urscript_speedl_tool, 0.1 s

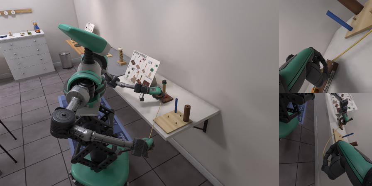R 11 780 657, 29 95 6, 1 -6 100, 0, tips 17 40 107, 19 53 109, 7 45 63, -10 43 56, -22 42 51. L 146 800 1228, 49 82 29, -87 46 17, 0, tips 18 -39 106, 19 -51 108, 7 -45 63, -10 -43 56, -22 -42 51. Base. Camera 840, -2 52 86, 100 4 0

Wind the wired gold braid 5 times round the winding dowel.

speedl(in_tool([0.000, 0.000, 0.000, 0.00, 0.00, 0.00]), a=5) # right
rq_move(255) # right
set_thumb([0.000, 0.000, 0.000]) # right
set_index([0.000, 0.000, 0.000]) # right
set_middle([0.000, 0.000, 0.000]) # right
set_ring([0.000, 0.000, 0.000]) # right
set_little([0.000, 0.000, 0.000]) # right
speedl(in_tool([0.000, 0.000, 0.000, 0.00, 0.00, 0.00]), a=5) # left
rq_move(255) # left
set_thumb([-0.007, 0.043, 0.019]) # left
set_index([-0.009, -0.047, 0.020]) # left
set_middle([0.000, 0.000, 0.021]) # left
set_ring([0.001, 0.012, 0.021]) # left
set_little([-0.004, 0.010, 0.010]) # left
set_base([0.000, 0.000, 0.00])
